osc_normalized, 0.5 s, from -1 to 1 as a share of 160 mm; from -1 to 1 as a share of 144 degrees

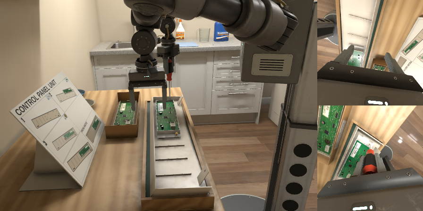R 452 -107 211, -1 -1 -100, -45 -89 1, 28. L 418 309 201, -2 1 -100, 95 30 -1, 91. Base. Camera 171 1025 516, 26 -88 -38, -96 -27 -3

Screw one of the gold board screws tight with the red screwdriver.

[0.002, 0.007, 0.002, 0.005, 0.003, 0.439, 1.00, 0.000, 0.000, 0.000, 0.000, 0.000, 0.000, -0.65, 0.000, 0.000, 0.000]
